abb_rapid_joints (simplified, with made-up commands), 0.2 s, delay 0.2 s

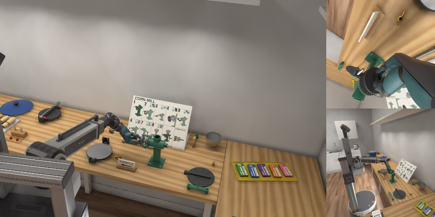R joints 18 81 41 -55 -72 -84, 509 -363 148, -13 -99 1, 12 -3 -99, 18, tips 15 29 122, 24 62 123, 6 61 123, -8 29 64, -17 31 56. Torso joints 697. Base. Camera -996 -624 1285, 86 7 -51, 12 -99 5
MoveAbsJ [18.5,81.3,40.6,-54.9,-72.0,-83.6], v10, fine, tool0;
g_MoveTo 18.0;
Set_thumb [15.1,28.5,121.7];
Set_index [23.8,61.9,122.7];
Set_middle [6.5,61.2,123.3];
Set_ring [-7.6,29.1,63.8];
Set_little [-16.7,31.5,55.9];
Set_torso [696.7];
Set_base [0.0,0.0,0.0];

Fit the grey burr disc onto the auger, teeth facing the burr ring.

MoveAbsJ [19.5,81.3,42.4,-54.9,-71.2,-84.2], v40, fine, tool0;
g_MoveTo 3.3;
Set_thumb [15.7,47.4,114.7];
Set_index [21.9,51.0,119.8];
Set_middle [5.9,49.9,118.3];
Set_ring [-7.9,28.9,63.2];
Set_little [-15.9,31.1,57.5];
Set_base [0.0,0.2,0.0];
